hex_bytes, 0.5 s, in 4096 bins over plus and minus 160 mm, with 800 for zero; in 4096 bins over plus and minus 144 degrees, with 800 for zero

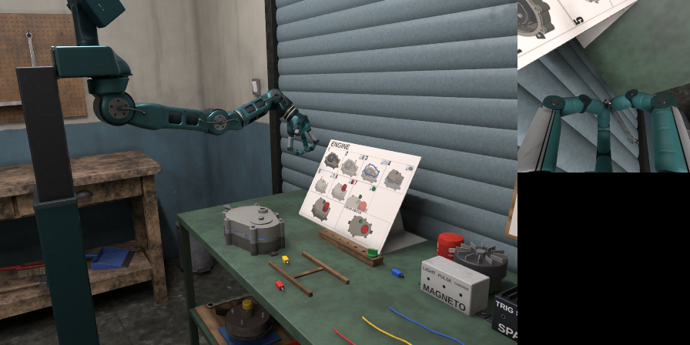R 174 313 1589, 29 94 17, -77 13 62, 7, tips 0 -8 135, 18 10 135, -5 3 136. Base. Camera 520, -1 24 97, 100 5 0

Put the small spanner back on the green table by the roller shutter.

8C7850A5B800800800FFF800800800800800800800800800800800800
